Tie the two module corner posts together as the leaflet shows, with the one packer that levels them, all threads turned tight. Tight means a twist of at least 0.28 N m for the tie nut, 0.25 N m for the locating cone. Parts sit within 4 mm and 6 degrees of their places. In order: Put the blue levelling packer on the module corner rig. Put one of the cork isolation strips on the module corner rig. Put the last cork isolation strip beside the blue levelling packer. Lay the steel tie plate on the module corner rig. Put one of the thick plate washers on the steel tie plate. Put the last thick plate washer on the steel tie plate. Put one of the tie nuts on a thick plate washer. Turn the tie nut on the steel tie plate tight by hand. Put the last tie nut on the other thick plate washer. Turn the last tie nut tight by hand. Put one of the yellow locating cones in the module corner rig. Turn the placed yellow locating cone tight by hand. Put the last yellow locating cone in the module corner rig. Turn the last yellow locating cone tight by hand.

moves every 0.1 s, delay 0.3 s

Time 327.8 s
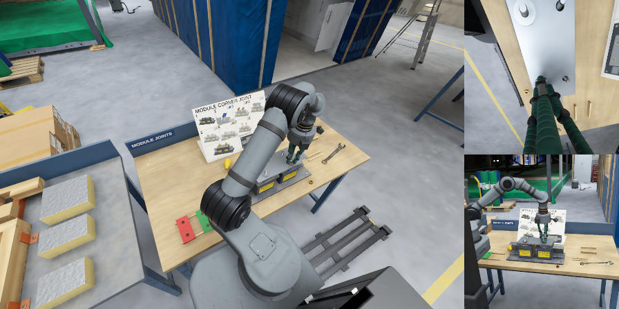C549 R567671390500600499406500535026e533569350

R500500500499445500500
R500500500500445500500
R500500500500445501500
R500500500499445500500
R500500500499446500500
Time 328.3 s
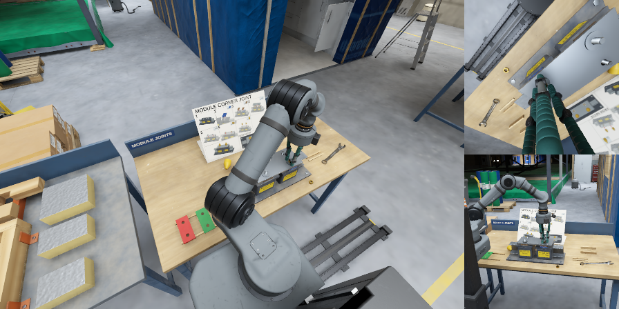C549 R567671390500600499416500445028e534567351

R499500500500446501500
R500500500500446501500
R500500500500445500500
R500500500499445500500e499500500
R500500500499446500500
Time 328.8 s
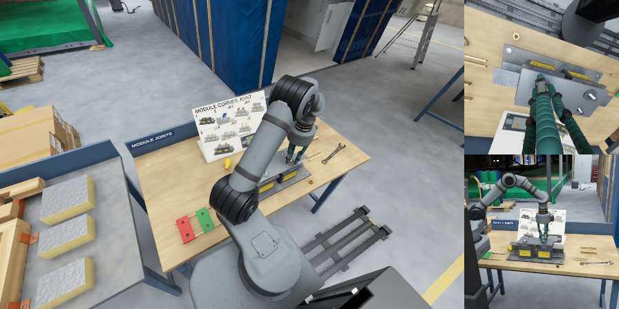C549 R567671390500600499505499400028e535565352

R500500500499446500500
R501500500500445501500
R500500500500445501500
R500500500499446500500
R499500500499446500500
